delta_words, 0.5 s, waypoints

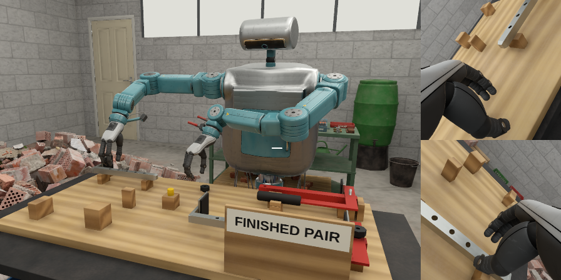R -351 326 1137, 0 100 0, -34 0 -94, 36, tips 15 22 124, 21 72 125, 4 73 125. L -50 365 1115, 0 100 -1, 67 1 74, 46, tips 15 -17 124, 21 -77 125, 4 -78 125. Base. Camera 1222, 0 22 98, 100 0 0

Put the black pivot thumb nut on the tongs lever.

R right 0 tipaway 0 open 1t500500500i500500500m500500500 L right 13 near 21 tipaway 0 open 1t500500500i500500500m500500500 B500500500
